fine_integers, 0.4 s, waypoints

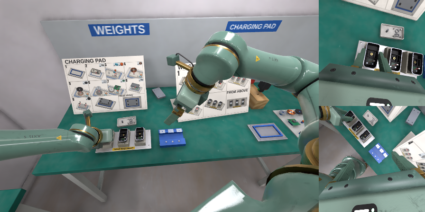R 384 -232 268, 36 18 -91, 60 -79 8, 110. L 548 10 64, 54 -24 -81, -41 -91 0, 37. Base. Head -29 44. Camera 138 -39 576, 63 -34 -70, -48 -88 0
38351,-23151,26815,-28550,-9876,-6347,11000,54825,1027,6379,28053,-6008,9128,3684,0,0,0,-4982,7763

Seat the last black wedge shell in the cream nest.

38355,-23142,26812,-28546,-9890,-6361,11000,54883,1065,5849,28009,-5866,9299,5185,24,10,0,-4966,7759
